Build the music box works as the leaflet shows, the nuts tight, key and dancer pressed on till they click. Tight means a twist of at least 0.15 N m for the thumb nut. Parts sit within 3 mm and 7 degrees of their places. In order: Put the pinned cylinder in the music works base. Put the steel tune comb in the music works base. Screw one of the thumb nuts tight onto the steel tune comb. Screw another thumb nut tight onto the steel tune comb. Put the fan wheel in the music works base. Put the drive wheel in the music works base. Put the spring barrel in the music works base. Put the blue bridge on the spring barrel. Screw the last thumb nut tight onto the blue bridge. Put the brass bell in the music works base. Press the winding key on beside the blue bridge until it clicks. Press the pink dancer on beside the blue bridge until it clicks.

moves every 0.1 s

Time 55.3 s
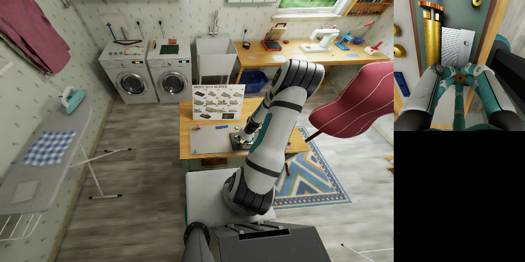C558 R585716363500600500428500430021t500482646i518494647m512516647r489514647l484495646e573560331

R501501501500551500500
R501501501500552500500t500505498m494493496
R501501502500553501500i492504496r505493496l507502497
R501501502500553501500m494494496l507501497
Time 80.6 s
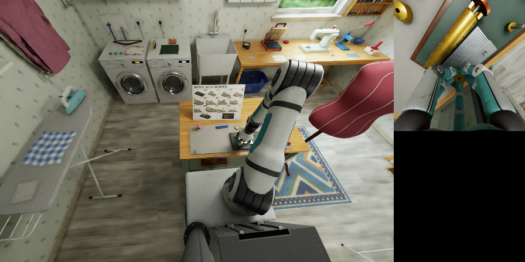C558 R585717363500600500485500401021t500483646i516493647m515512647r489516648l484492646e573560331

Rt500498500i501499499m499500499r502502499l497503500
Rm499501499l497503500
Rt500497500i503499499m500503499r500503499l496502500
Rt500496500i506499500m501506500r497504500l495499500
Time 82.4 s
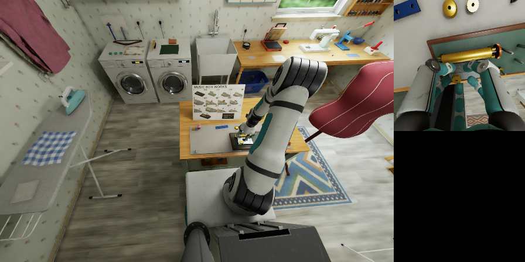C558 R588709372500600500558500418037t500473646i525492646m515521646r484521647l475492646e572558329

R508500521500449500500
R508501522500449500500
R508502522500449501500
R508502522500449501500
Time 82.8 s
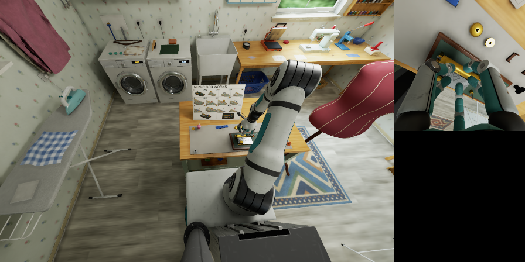C558 R591709381500600500598500482037t500473646i525492646m515521646r484521647l475492646e573561332

R508502521500449500500
R508502521500449500500
R508503522500449500500
R508504521500449500500
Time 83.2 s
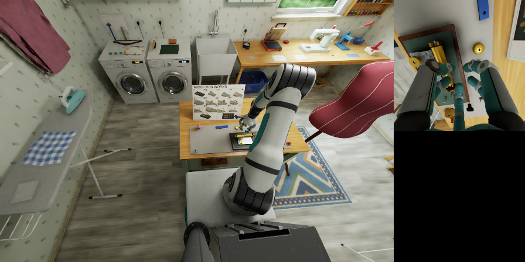C558 R594709390500600500584500555037t500473646i525492646m515521646r484521647l475492646e574566335

R508504522500449500500
R508505522500449500500
R508507521500449500500
R508510521500450500500
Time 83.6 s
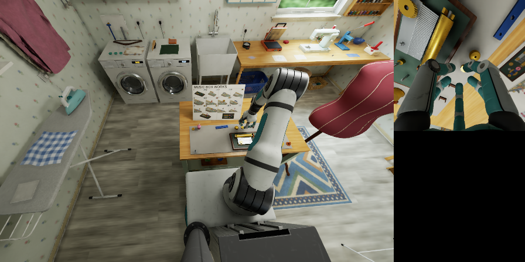C558 R597711398500600500522500598037t500473646i525492646m515521646r484521647l475492646e575572338

R507515518500458500500
R505520513500469500500
R503520508501483500500
R502517504501494500500
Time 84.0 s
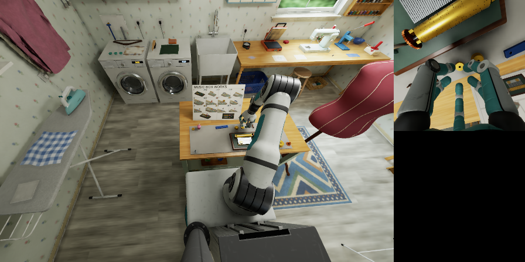C558 R599717404500600500474500597037t500473646i525492646m515521646r484521647l475492646e577580342

R502510502
R501506501
hold
R501502501
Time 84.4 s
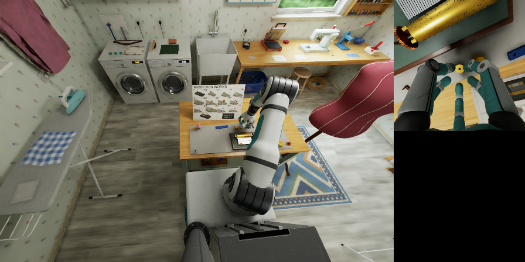C558 R599720404500600500474500597037t500473646i525492646m515521646r484521647l475492646e577582343

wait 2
R501507501
R500514501
R500517501
R501517501500499500500t500501500i499501500m499499500r501498500l501500500
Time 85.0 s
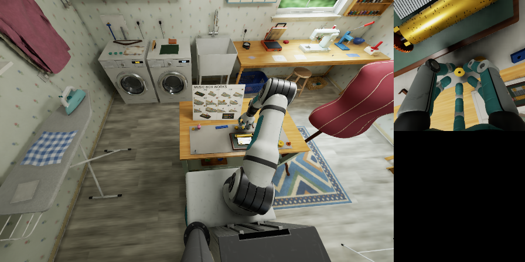C558 R599724404500600500474500597037t500473646i525492646m515521646r484521647l475492646e577585344

R502514502t500505500i496502500m497496500r503496500l504501500
R501511501
R501507501t500505500i496501500m497496500r504496500l505501500
Rt500505500i495501500m497496500r504495500l505501500
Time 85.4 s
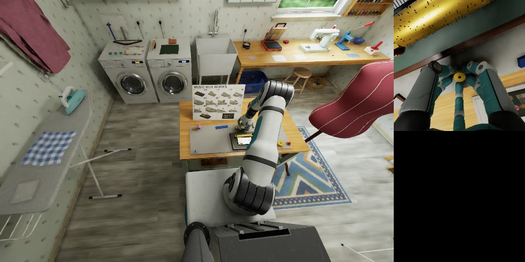C558 R599728404500600500473500596028t500478646i521493646m513518647r487518647l478493647e578588345

R501503502t500504500m497496500l505502500
Rt500505500i495501500m497496500r503495500l505502500
R501502501t500499500i498501500m499500500r501499499l505502500
Rt500502499i497502498m497497498r503496497l503501498
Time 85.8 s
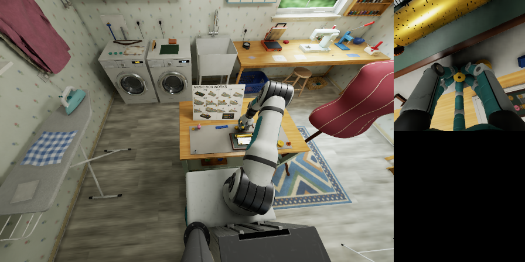C558 R599728404500600500473500596022t500481647i518494647m511515648r489515648l482494647e578588345

Rt500507496i491503495m494491494r507491494l509503495
R501502501t500511494i486505491m491487491r510487491l513504491
R501499501t500511494i485505491m491486491r510486491l514505491
R501495502i486505492m491487492
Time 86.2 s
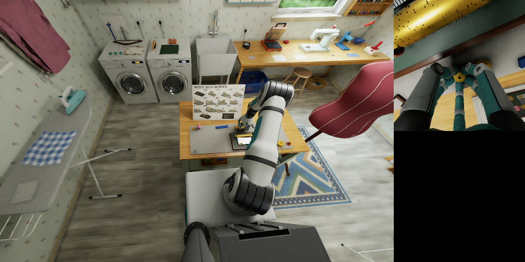C558 R599728404500600500473500596019t500482646i517494646m510514646r490514647l483495646e578588345

R501490500499498500500
R502479493499487500500l513504493
R503469484500474500500
R503471476500462500500
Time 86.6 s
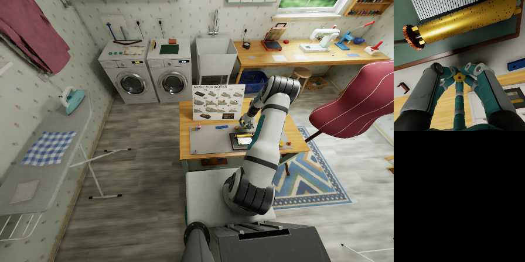C558 R600719400500600500455500589019t500482646i517494646m510514646r490514647l483495646e577579341

R503481471500455500500
R504489470499452500500
R504492470499451500500
R503494470499451500500
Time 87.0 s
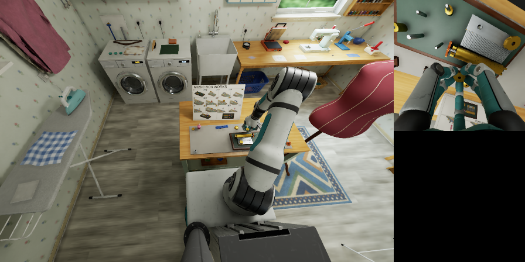C558 R600712387500600500408500539019t500482646i517494646m510514646r490514647l483495646e578567334

R503496469499451500500
R504499469499451500500
R504501470499451500500
R504502472499456500500
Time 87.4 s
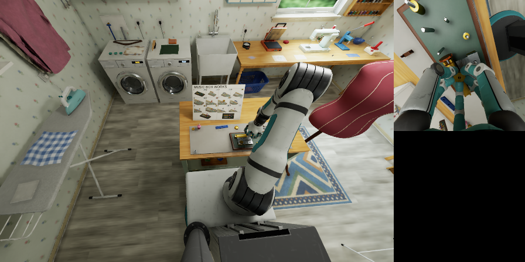C558 R601710373500600500406500467019t500482646i517494646m510514646r490514647l483495646e579561329

R503503477500463500500
R503504484500473500500
R502505490499482500500
R501505495499490500500
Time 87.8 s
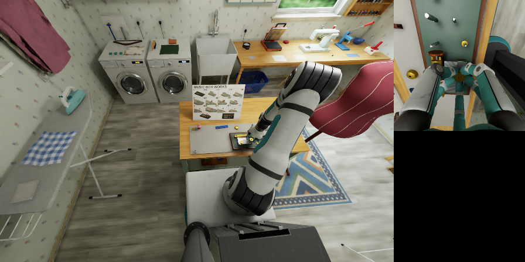C558 R602711365501600500428500430019t500482646i517494646m510514646r490514647l483495646e581559326

R501504499500496501500
Ri487506493r508487492l514503493
R502502501500500500500
hold
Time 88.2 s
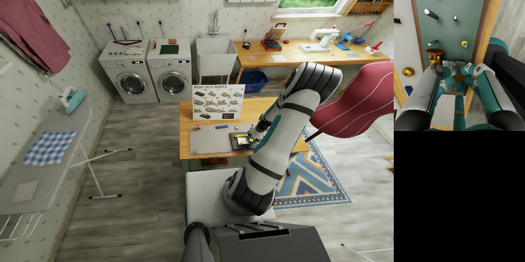C558 R602712364500600500431500428019t500482646i517494646m510514646r490514647l483494646e581560326

R501501501
hold
R501503501m492486491l513505492
R501505501
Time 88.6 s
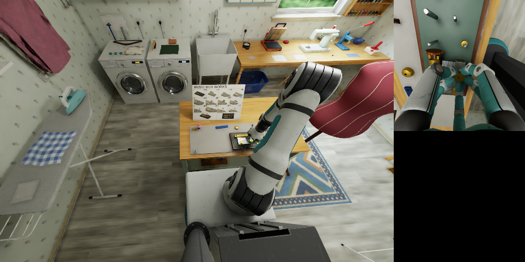C558 R602713364500600500431500428019t500482646i517494646m510514646r490514647l483494646e581560326

R501505502
R501504502
hold
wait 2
R501502501
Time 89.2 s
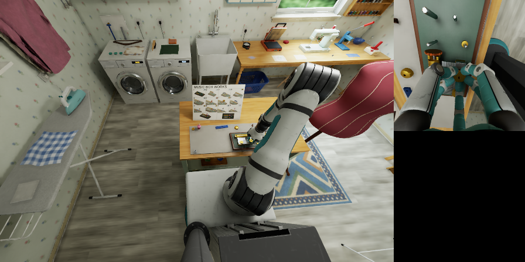C558 R602714364500600500431500428019t500482646i517494646m510514646r490514647l483494646e582561327

R501504501
R501505502
R502505502
R501505501
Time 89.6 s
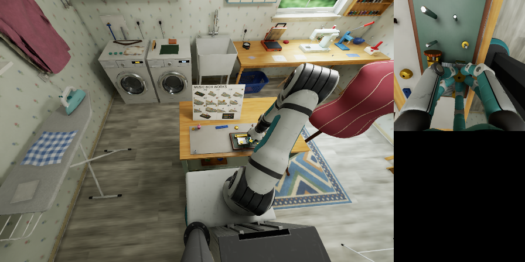C558 R602715364500600500431500428019t500482646i517494646m510514646r490514647l483494646e582561328

R501505501
R501505501
hold
hold
hold
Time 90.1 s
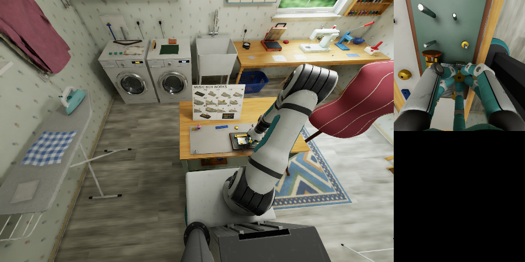C558 R602716364500600500431500428019t500482646i517494646m510514646r490514647l483494646e582562328

R502502502500521500500t500508496i488504493m494488493r508489493l512503494
R502502502500543500500t500507496i490504494m496489494r507491494l509503495
R502502501500552500500t500506497i491504495m496490495r506492495l508502496
R502503501500553500500i492504495m495491495
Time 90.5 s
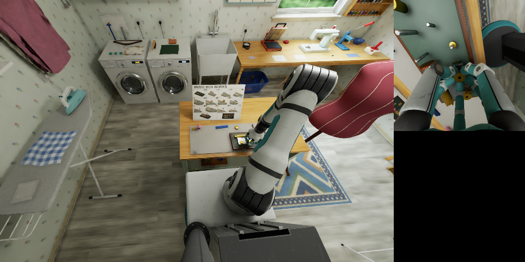C558 R602716364500600500404500470019t500482646i517494646m511514646r491515647l483495646e583562328

R501503501500553500500t500505498i492504496r504492496l507501497
R501503501500553500500i493504497m495492496
R501503501500554500500
R501503501500554500500m495493496
